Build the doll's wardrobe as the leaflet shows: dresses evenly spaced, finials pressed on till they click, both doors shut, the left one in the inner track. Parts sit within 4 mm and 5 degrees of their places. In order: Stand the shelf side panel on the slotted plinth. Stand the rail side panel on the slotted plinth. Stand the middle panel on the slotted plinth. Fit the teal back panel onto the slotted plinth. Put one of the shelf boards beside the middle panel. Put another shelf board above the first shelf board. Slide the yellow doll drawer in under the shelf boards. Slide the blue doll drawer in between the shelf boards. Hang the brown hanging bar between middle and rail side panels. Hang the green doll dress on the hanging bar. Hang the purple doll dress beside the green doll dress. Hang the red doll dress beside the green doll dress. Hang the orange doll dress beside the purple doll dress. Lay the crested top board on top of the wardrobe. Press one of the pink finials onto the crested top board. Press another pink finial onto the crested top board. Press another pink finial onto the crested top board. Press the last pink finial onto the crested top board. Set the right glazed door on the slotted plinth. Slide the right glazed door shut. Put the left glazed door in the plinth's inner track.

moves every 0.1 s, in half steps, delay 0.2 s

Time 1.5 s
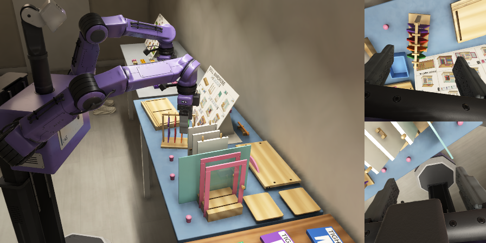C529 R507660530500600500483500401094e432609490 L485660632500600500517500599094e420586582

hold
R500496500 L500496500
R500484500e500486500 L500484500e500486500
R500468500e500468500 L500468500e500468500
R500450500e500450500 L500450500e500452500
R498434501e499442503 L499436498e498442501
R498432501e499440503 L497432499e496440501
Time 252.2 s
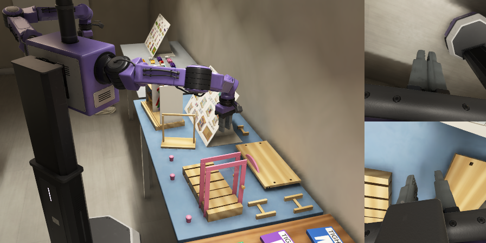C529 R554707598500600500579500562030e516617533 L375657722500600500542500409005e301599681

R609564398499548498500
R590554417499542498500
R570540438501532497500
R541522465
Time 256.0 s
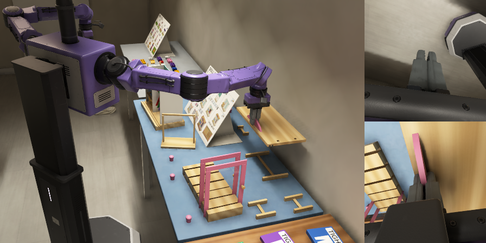C529 R578679575499600499597501524008e512618525 L375657722500600500542500409005e301599681

R464374624e520442565
R450394639501496497500e517442570
R433418647
R417438648502496499500
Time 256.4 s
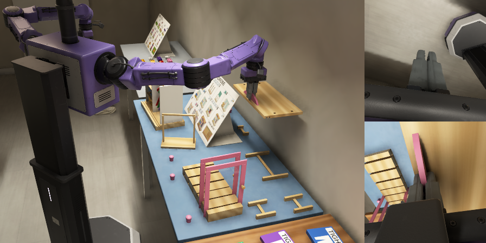C529 R574658591499600499597501525008e514610531 L375657722500600500542500409005e301599681

R403454645502496499500
R391466640
R380476633501496497500
R375484629501496497500e496464565
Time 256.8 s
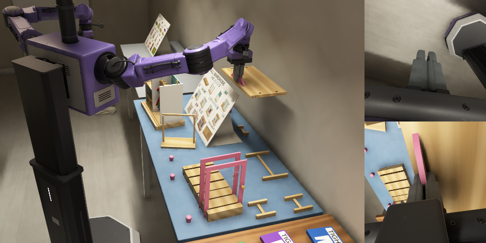C529 R561648613499600499596501527008e516601543 L375657722500600500542500409005e301599681

R368490622
R365496619502496499500
R362498616502496499500
R361502614e483468586
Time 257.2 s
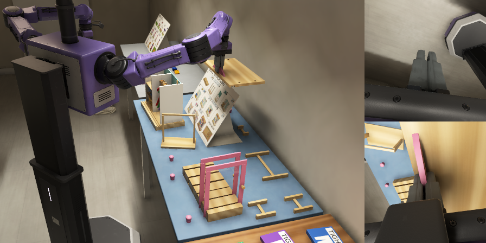C529 R542646633500600499596501528008e515595553 L375657722500600500542500409005e301599681

R359504613
R359508613501496497500
R359508613e464476605
R359510613502496499500e455480612
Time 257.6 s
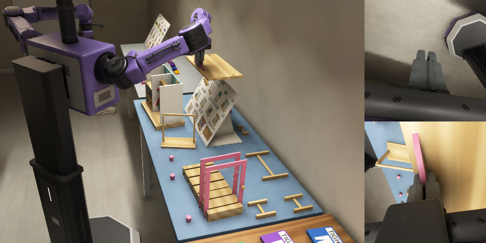C529 R520647651500600499595501530008e512589566 L375657722500600500542500409005e301599681

R361510614502496499500e449488617
R364512616e437492620
R364514617e430502623
R364518616501498497500e419512622
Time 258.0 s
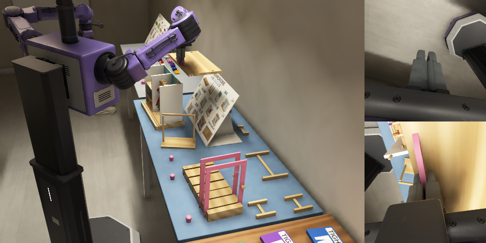C529 R498649668499600498595501532008e506586583 L375657722500600500542500409005e301599681

R359524609
R360532598
R372540577504498499500
R391546553
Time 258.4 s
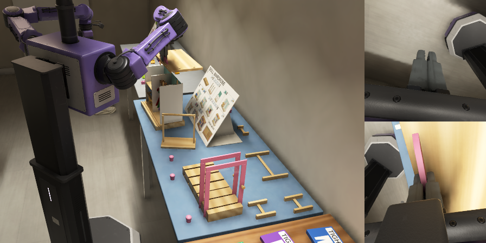C529 R477652685500600498595501533008e494587602 L375657722500600500542500409005e301599681

R426550531e463528542
R459550516
R484538508
hold
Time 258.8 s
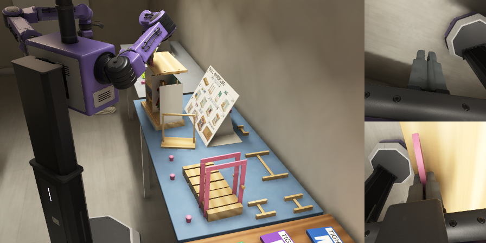C529 R460660693500600499594501534008e482591613 L375657722500600500542500409005e301600681

R500506500
hold
hold
hold
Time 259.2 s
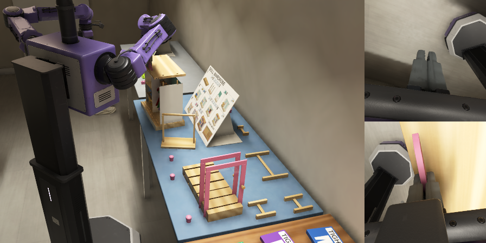C529 R459664694499600499594501534008e482594615 L375657722500600500542500409005e301600681

hold
hold
R501502497503500497500
R501506496508498497500
R500510494510498499500
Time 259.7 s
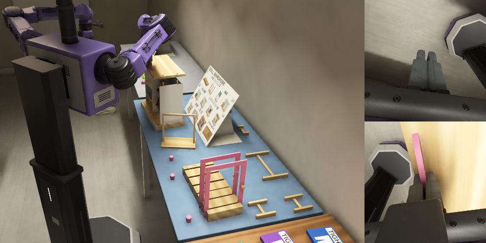C529 R459664694499600499594501533008e482594615 L375657722500600500542500409005e301600681

R500512494510498499500
R501514496
R501516497
R499518498
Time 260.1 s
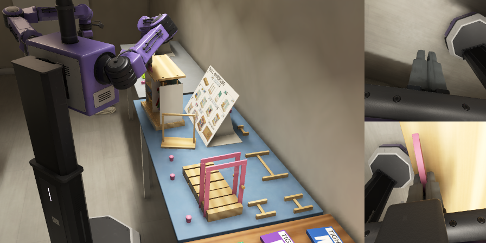C529 R459666693499600503594500534008e484593613 L375657722500600500542500409005e301600681

R500518500
R497512505
R496506508
R498500507
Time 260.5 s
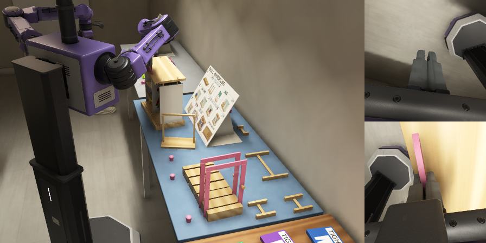C529 R459669693499600504594499534008e485594613 L375657722500600500542500409005e301600681

hold
R501490502
R500482500
R500476500
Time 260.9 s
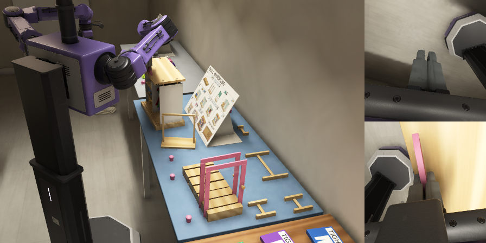C529 R458670694499600504594499534008e484595614 L375657722500600500542500409005e301600681

R500474500
R500480500
hold
hold
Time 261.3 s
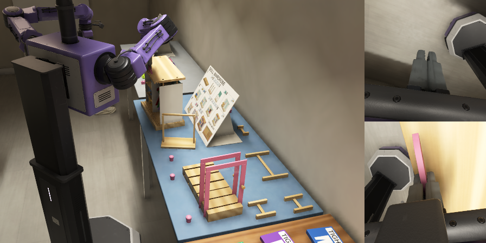C529 R458667694499600504594499534008e483594614 L375657722500600500542500409005e301600681

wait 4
R501496497
hold
hold
hold
R499490496497500497500
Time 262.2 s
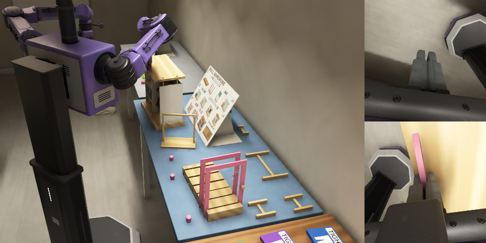C529 R458666694499600504594499534008e483593614 L375657722500600500542500409005e301600681

R498486494492502496500
R499496496
R499514496
R499526498
R499530498
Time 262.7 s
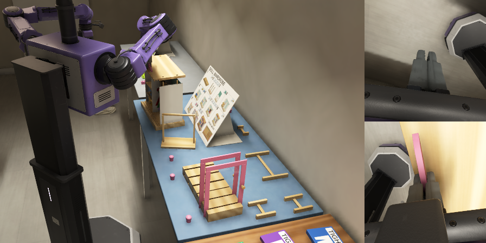C529 R458665694500600501594500534008e482593614 L375657722500600500542500409005e301600681

R500528500e504518507
R500526500
R500528500
R500530500
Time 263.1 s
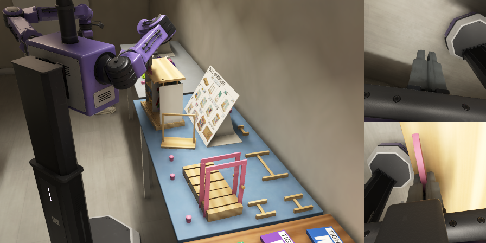C529 R458670694500600501594500534008e482595615 L375657722500600500542500409005e301600681

R499528498496500499500
R500520500
hold
hold
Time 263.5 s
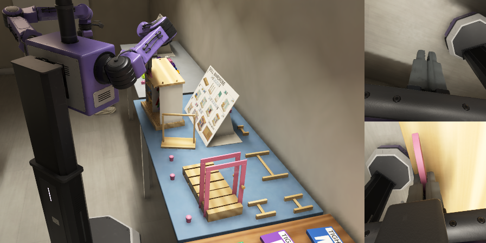C529 R458672694501600503594498534008e483597616 L375657722500600500542500409005e301599681

hold
hold
R501514497
R501508497
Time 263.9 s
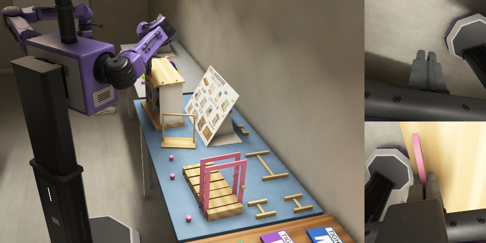C529 R458672694501600503594498534008e482597616 L374657722500600500542500409005e301599681

R501504497
R501498497
hold
hold
hold
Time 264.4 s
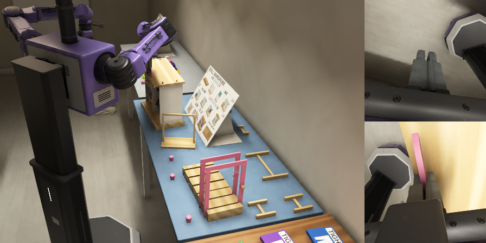C529 R458672694500600502594500534008e483597616 L375657722500600500542500409005e301599681

L513514506502494493500
L525532513504486486500
L544556523506474473500
L556568530506462460500
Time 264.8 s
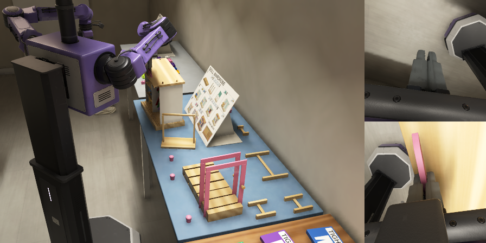C529 R458672694500600501594500534008e483597616 L376657722502600500543500410005e301599681

L559570531504452448500
L556564530502446438500
L551552525499444435500
L545544521496444432500
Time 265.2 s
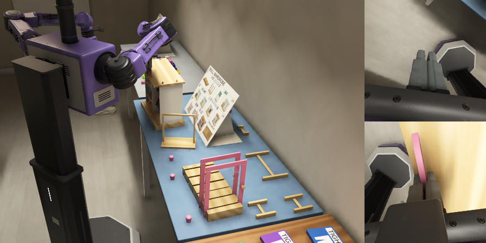C529 R458672694500600501594500534008e483597616 L384668727521598505559492420005e301604682

R499498498497500497500 L540538518489446430500
L535534516486448429500
L528528514483452430500
L523524511482458434500
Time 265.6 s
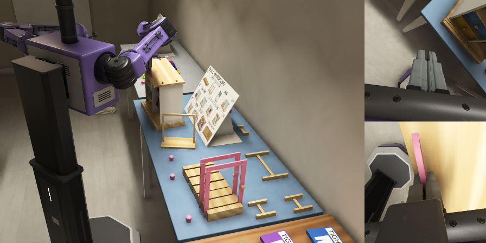C529 R458672694500600501594500534008e483597616 L391675730551585514573466441005e294616678

L518518509481466445500
L513512506486476458500
L508506504492486475500
hold
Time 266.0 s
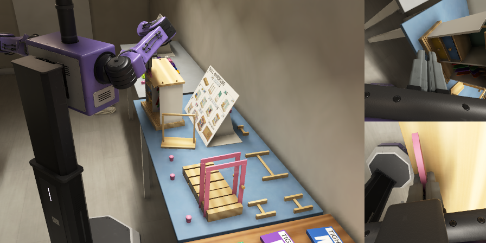C529 R458672694500600500594500534008e482597616 L394679732573565520567437461005e289627672

hold
L500500500499498498500
hold
hold
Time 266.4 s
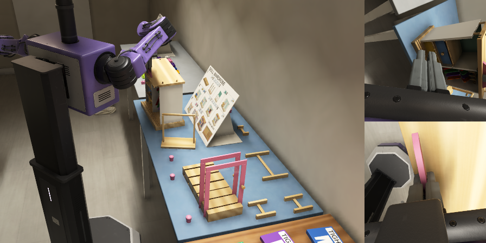C529 R458672694500600500594500534008e482597616 L395679733577560522564431465005e288629670

R501496497499500498500
R502492499502500499500
R501492502
R500492506
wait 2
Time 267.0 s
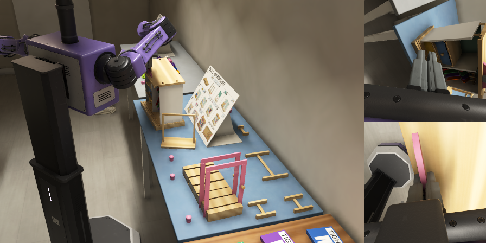C529 R458672694500600501594500534008e482596616 L395679733577560522564431466005e288629670

R499496503
hold
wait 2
R500498500
R498498501
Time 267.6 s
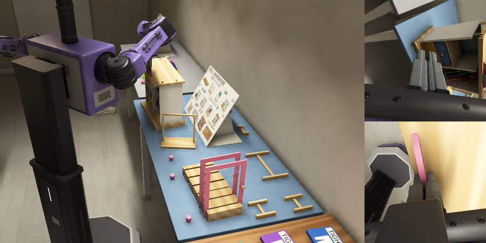C529 R458672695500600501594500534008e482597616 L395679733577560522564431466005e288629670

R498502501499498496500
R498504501497498497500
R498506501494498496500
R500506500492498496500
R501506497492500496500
R503506495494500496500
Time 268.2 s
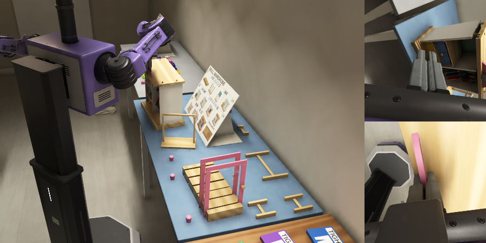C529 R458673695501600499594500534008e480597617 L395679733577560522564431466005e288629670

hold
R503500495497500497500
hold
hold
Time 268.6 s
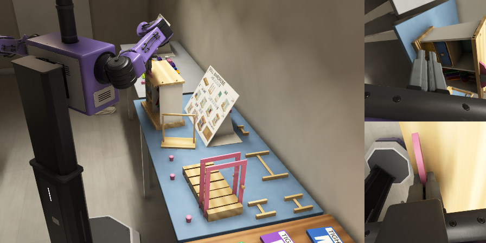C529 R458674695502600495594500534008e479599619 L395679733577560522564431466005e288629670

hold
R500498500
hold
R500502500501500497500
R500506500
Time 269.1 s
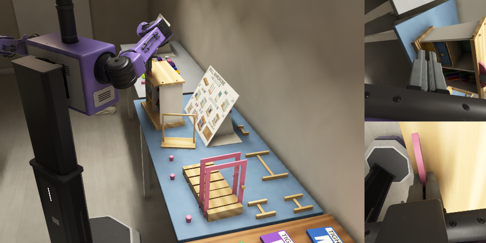C529 R458674694502600494594500534008e478599619 L395679733577560522564431466005e288629670

hold
hold
hold
R499498498504500499500
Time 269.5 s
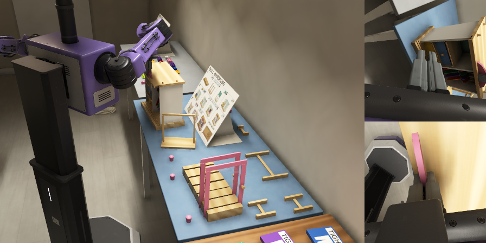C529 R458675694503600494594500534008e478599619 L395679733577560522564431466005e288629670

hold
hold
R500498500
R500500500503500501510
R500500500503500501506
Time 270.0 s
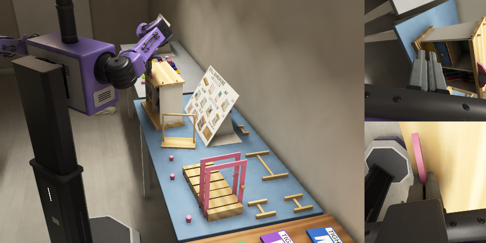C529 R458675694503600494594499534008e478599619 L395679733577560522564431466005e288629670

hold
hold
hold
hold
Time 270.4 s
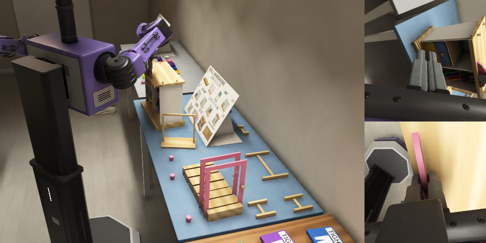C529 R458675694502600495594499534014e479599619 L395679733577560522564431466005e288629670

hold
R500480500 L513492502
R499460498 L530482507
R495442491e504472486 L554458516
R490438476e510462480 L574436519
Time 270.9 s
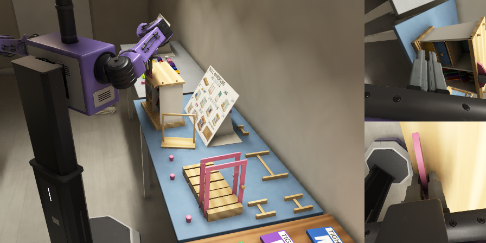C529 R458674694502600495594499534014e479599619 L396679733577560522564431466005e288629670

R471450444e523450463 L584408518
R455470412500500500528e531438449 L586388511
R445506379e539440440 L574374500
R440540360e542452442 L558374491
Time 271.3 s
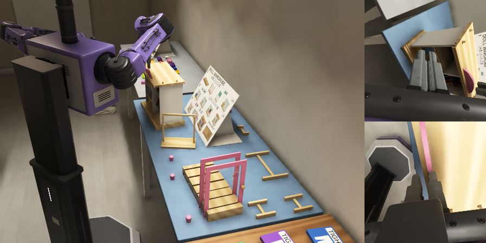C529 R456665690502600495594499534014e480593616 L406669736577560522564431466005e295616679

R448574353e543472447 L542394488
R461600353e541490459 L528422489
R478618360498502501500e540506468 L516454492
R492626363e538516475
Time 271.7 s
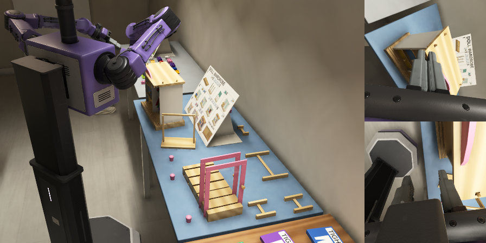C529 R448671669503600496594499534042e487585607 L416651735577560522564431466005e301604682

R505628365501502502500e537522479 L504492499
R515628368e538526481
R527626368501502502500e537532483
R536624370501502502500e535542486
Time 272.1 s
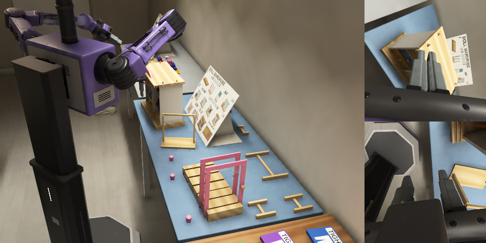C529 R447691649503600496594498533042e493586603 L417647735577560522564431466005e302601682

R550620371503504501500e543546477
R560616372503504501500e550556468
R576608375503506501500e562560447
R590598379505506503500e569560424
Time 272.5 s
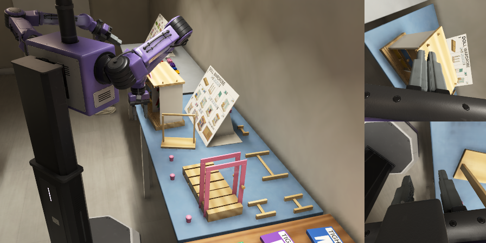C529 R453710629502600497595499531042e499592600 L417647735577560522564431466005e302601682

R608582381505506503500e572550394
R619566384505506503500e566534370
R625544384
R620526386502504499500
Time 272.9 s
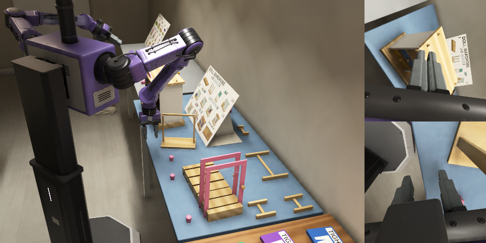C529 R468725610500600499596500528042e509601590 L417646735577560522564431466005e302601682

R598510402502502499500
R572502425502502499500
R543498454
hold
